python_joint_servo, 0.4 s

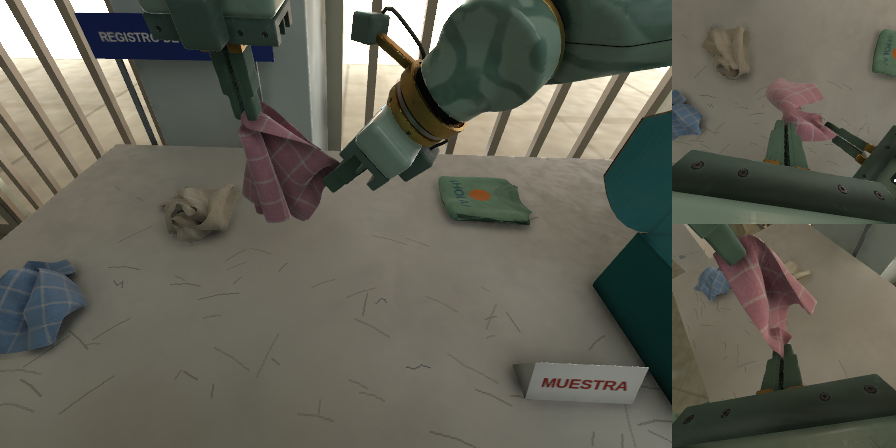R joints 145 26 -117 109 -75 39 -3, 535 19 215, 29 58 -76, 91 -41 3, 2. L joints 149 26 -107 89 152 -106 85, 549 117 294, 21 -1 -98, -12 -99 -1, 3. Torso joints 187. Base. Head 3 42. Camera 221 4 425, 74 4 -67, 5 -100 0
right.servo_j([2.531, 0.460, -2.036, 1.895, -1.311, 0.686, -0.059])
right.gripper.move(0.002)
left.servo_j([2.604, 0.450, -1.873, 1.558, 2.646, -1.848, 1.490])
left.gripper.move(0.003)
torso.move(0.187)
base.move(0.000, 0.000, 0.000)
head.move(0.052, 0.734)

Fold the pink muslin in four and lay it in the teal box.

right.servo_j([2.585, 0.431, -1.980, 1.761, -1.234, 0.989, -0.424])
right.gripper.move(0.000)
left.servo_j([2.555, 0.518, -1.812, 1.597, 2.609, -1.813, 1.375])
left.gripper.move(0.000)
